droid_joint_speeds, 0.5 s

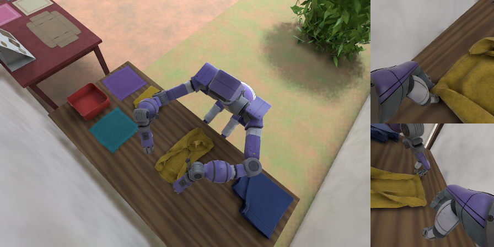R joints 107 30 -32 79 73 -95 -20, 631 -151 123, 0 0 -100, 58 82 0, 52, tips 15 13 124, 21 80 125, 4 80 125, -13 81 122. L joints 123 37 -85 86 62 -63 43, 673 120 15, 0 0 -100, -98 20 0, 0, tips 15 -34 125, 21 -50 125, 5 -49 126, -13 -47 121. Torso joints 250. Base. Camera 817 210 1196, -36 -26 -89, -67 74 6

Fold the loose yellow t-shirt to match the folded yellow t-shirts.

[-0.01, 0.01, 0.01, 0.02, 0.00, 0.00, 0.01, 0.46, 0.000, 0.000, 0.000, 0.000, 0.000, 0.000, 0.000, 0.000, 0.000, 0.000, 0.000, 0.000, 0.03, -0.01, 0.01, 0.00, 0.01, -0.04, -0.02, 1.00, 0.000, 0.000, 0.000, 0.000, 0.000, 0.000, 0.000, 0.000, 0.000, 0.000, 0.000, 0.000, 0.000, 0.000, 0.000, 0.000]
